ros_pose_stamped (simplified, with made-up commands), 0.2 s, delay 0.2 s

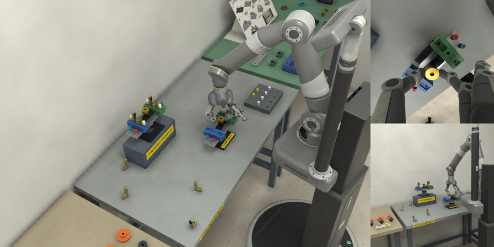R 472 118 146, 0 -2 -100, -60 -80 1, 29, tips 0 -27 175, 30 108 170, 0 25 178, -30 106 172. Base. Camera -455 1213 1494, 53 -49 -69, -72 -69 -6
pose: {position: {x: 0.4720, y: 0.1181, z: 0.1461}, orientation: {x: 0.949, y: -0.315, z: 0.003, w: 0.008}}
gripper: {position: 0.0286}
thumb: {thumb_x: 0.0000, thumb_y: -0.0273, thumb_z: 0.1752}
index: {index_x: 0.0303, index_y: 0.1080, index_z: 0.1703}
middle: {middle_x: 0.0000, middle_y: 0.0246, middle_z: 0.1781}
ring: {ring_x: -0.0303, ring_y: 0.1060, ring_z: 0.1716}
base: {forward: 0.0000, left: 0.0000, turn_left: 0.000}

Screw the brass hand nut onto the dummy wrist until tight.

pose: {position: {x: 0.4721, y: 0.1182, z: 0.1461}, orientation: {x: 0.978, y: -0.207, z: 0.004, w: 0.008}}
gripper: {position: 0.0363}
thumb: {thumb_x: 0.0000, thumb_y: -0.0315, thumb_z: 0.1753}
index: {index_x: 0.0303, index_y: 0.1084, index_z: 0.1696}
middle: {middle_x: 0.0000, middle_y: 0.0277, middle_z: 0.1782}
ring: {ring_x: -0.0303, ring_y: 0.1048, ring_z: 0.1730}
